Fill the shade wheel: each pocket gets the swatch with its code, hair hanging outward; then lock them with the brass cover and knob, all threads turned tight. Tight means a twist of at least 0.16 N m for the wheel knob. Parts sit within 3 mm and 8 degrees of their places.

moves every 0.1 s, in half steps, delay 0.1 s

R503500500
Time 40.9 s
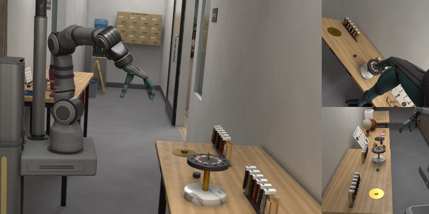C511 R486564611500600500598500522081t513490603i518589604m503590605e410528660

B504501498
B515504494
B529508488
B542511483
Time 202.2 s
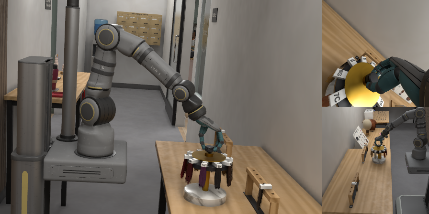C511 R552603607499600500599501486025t513522604i518558605m503559605e460517623

R504502498500570500500t502516496i499489498m500495499
R504500498500580500500
R504500495498588499500
R504500495498602499500
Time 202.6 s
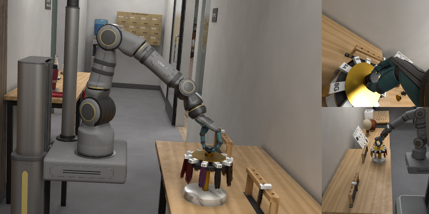C511 R552603607499600501586501449024t512522604i518558605m503559605e461517624

R504500495498620499500
R504500495498632499500
R502500494497638500500
R501502496499638502500e609550481
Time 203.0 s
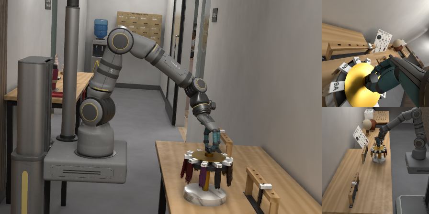C511 R553603607500600501538501408024t512521604i518557605m503558605e471519621

R498502496499640502500
R498502496499640502500
R498502496500638503500
R497502498500618503500
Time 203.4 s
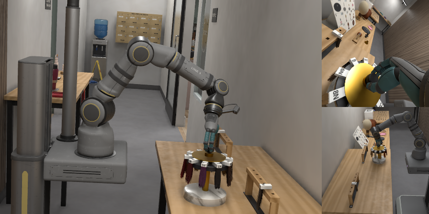C511 R553603607501600500469501405024t512521604i518557605m503558605e488528619

R497500498502594501500
R498500499502560501500
hold
hold
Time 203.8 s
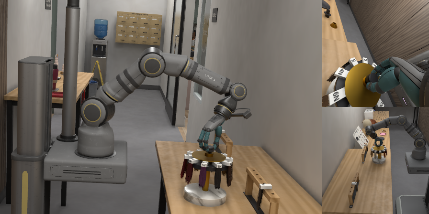C511 R553603606501600500416500446024t512521604i518557605m503558605e498536617

hold
hold
Rt502510498i499495499m500498499
Rt500501500i500499500m500499500
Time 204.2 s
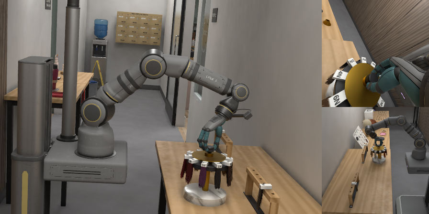C511 R553603606500600500413500450024t512521605i518557605m503558605e498536617

R498500499t500499500i500501500m500501500
Rt500499500i500501500m500502500
Rt500499500i500502500m500503500
Rt500498500i500503500m500503500
Rt500494500i500507500m500506500
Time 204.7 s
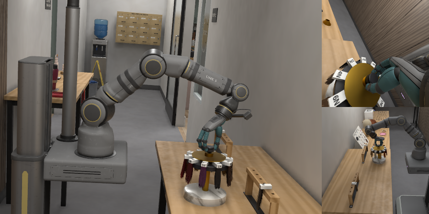C511 R552603606500600500413500450028t512518605i518559606m503560605e498536617

Rt501493500m500504500
Rt501496500i500504500
Rt500499500
R500498500500490500500
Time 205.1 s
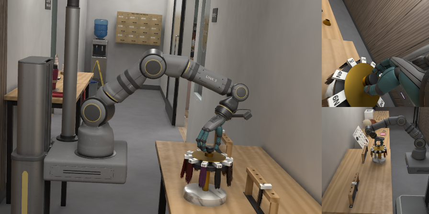C511 R552603606500600500413500450040t513513605i518565606m503565605e498536617

R500500500500468500500t500501500e488488499
R500498500500438500500
R501498498500406500500
R502496501500382500500
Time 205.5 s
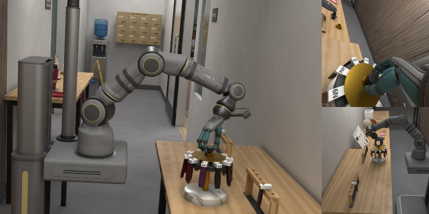C511 R552603606500600500422500438039t513513605i518566606m503565605e496535617

R502496501500368500500
R500496503500364500500
R499498502500364500500
R500498503498362499500
